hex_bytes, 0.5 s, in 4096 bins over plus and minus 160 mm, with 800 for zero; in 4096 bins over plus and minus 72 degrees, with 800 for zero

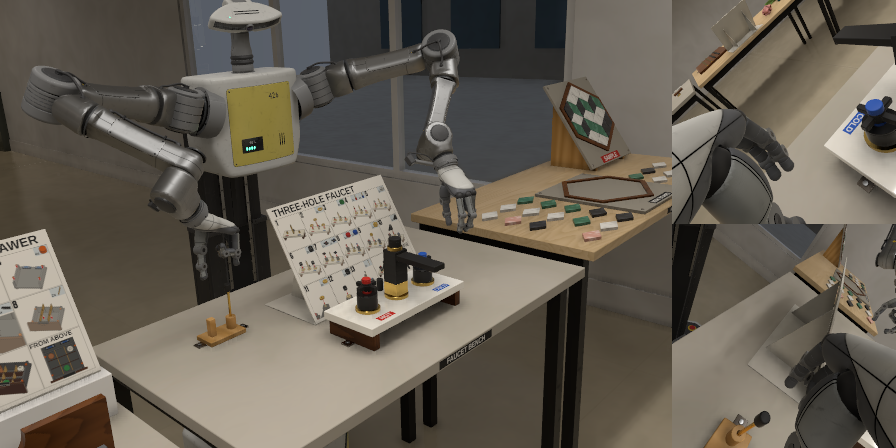R -297 544 1451, 0 100 0, 67 0 74, 57, tips 10 0 134, 16 99 135, 6 47 81, -11 43 71. L 280 545 1677, 0 100 0, -46 0 89, 46, tips 14 -20 134, 26 -82 136, 7 -82 135, -11 -44 71. Base. Camera 717, -2 30 95, 100 6 0

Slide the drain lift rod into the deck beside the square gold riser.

7FE832849800800800BC38248D88017FD7218008008008008008008008008008008008008008D1800800800800800800800800800800800800800800800
